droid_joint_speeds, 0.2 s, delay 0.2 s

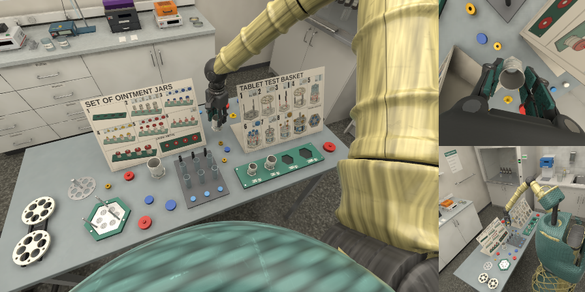R joints 127 27 24 106 -59 -43 -74, 731 -233 994, 1 0 -100, 88 47 0, 42. Torso joints 759. Base. Head -20 51. Camera 122 -26 1601, 59 -21 -78, -34 -94 0

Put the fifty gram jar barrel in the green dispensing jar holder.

[0.42, 0.06, -0.18, 0.35, 0.11, -0.03, 0.39, 0.71, 0.000, 0.000, 0.000, 0.00, 0.00, 0.00]
